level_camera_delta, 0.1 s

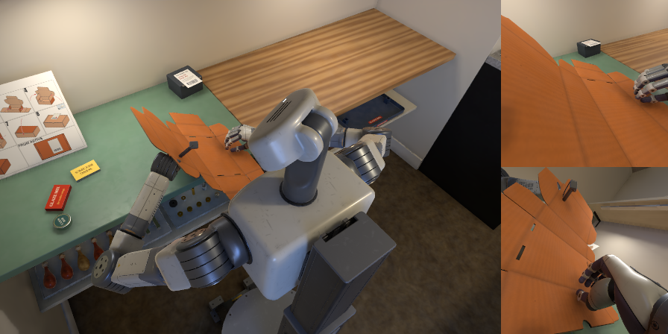R -47 993 916, -73 69 -4, -69 -73 -5, 12, tips 16 36 123, 21 63 125, 4 62 125, -12 63 122, -28 65 109. L -189 968 815, 41 87 27, 49 3 -87, 96, tips 15 12 123, 21 -105 124, 4 -106 125, -13 -107 122, -28 -104 102. Base. Camera 1873, 2 77 64, 100 -3 0

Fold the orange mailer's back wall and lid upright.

R505505503499508511511t499488502i500500500m500500500l500500500 L509512505496500507500t500500500i501499500 B500500500
